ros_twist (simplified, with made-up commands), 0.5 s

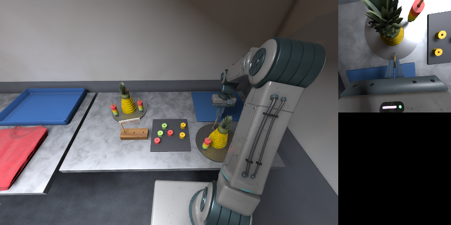R 512 -108 139, -14 0 -99, -1 100 0, 5. Base. Camera 2 153 715, 67 3 -75, 4 -100 0

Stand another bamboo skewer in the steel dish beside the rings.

twist: {linear: {x: 0.000, y: 0.000, z: -0.030}, angular: {x: 0.00, y: 0.00, z: 0.00}}
gripper: {position: 0.000}
cmd_vel: {linear: {x: 0.000, y: 0.000}, angular: {z: 0.000}}
